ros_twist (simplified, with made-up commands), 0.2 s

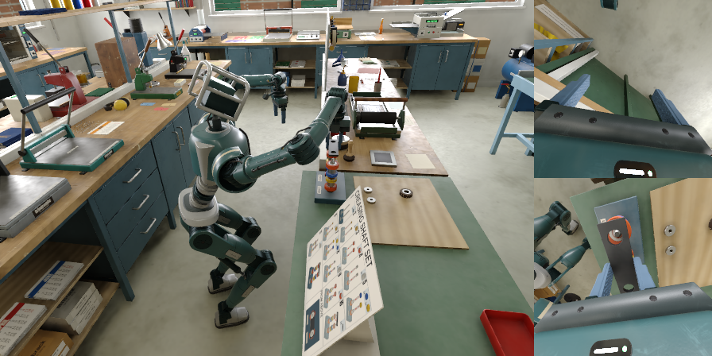R 460 -230 218, 0 0 -100, 89 -46 0, 37. L 413 284 161, 0 0 -100, 0 100 0, 110. Base. Camera -134 -1245 807, 24 81 -54, 95 -31 -4

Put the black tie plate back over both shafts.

right_twist: {linear: {x: 0.002, y: -0.005, z: -0.056}, angular: {x: 0.00, y: 0.00, z: -0.04}}
right_gripper: {position: 0.025}
left_twist: {linear: {x: 0.000, y: 0.000, z: 0.000}, angular: {x: 0.00, y: 0.00, z: 0.00}}
left_gripper: {position: 0.110}
cmd_vel: {linear: {x: 0.000, y: 0.000}, angular: {z: 0.00}}
